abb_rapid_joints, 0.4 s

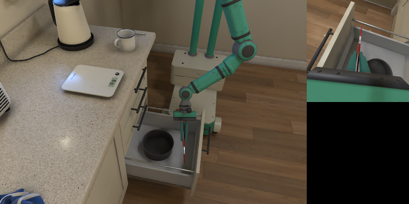R joints -74 36 143 87 15 -56 85, 452 -25 226, 53 11 -84, 20 -98 0, 11. Camera 1336 -14 1394, -69 -15 -71, -22 98 0
MoveAbsJ [-74.2,36.1,143.4,87.4,14.7,-56.1,85.0], vmax, fine, tool0;
g_MoveTo 11.3;

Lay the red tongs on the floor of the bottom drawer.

MoveAbsJ [-75.9,28.9,146.7,71.2,22.3,-45.7,79.5], vmax, fine, tool0;
g_MoveTo 5.7;
